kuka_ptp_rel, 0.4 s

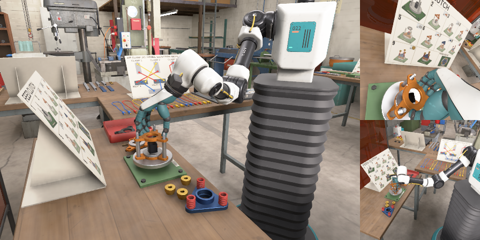R joints 41 5 70 -31 -96 68, 574 -374 108, 4 1 -100, 21 -98 0, 50, tips 15 16 124, 21 84 125, 4 79 125, -12 75 122, -28 77 110. Torso joints 397. Base. Camera 1135 -44 373, -87 -38 -33, -40 92 1

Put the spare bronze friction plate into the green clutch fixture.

PTP_REL {A1 -1.61, A2 -0.16, A3 -2.26, A4 0.09, A5 3.21, A6 2.16}
GRIP(35.2)
